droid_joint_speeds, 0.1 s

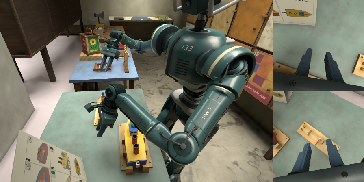R joints 2 65 14 132 -100 81 2, 401 -294 1063, 50 34 -80, 57 -82 0, 33. L joints 56 23 -65 101 -140 94 61, 507 65 932, 39 -3 -92, -6 -100 0, 28. Torso joints 439. Base. Camera 533 547 1441, -31 -78 -54, -93 36 2

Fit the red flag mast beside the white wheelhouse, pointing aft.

[-0.07, -0.03, 0.09, 0.02, 0.01, 0.02, -0.02, 0.70, 0.00, -0.01, 0.00, 0.03, -0.01, 0.02, 0.02, 0.75, 0.000, -0.060, -0.020, -0.47]
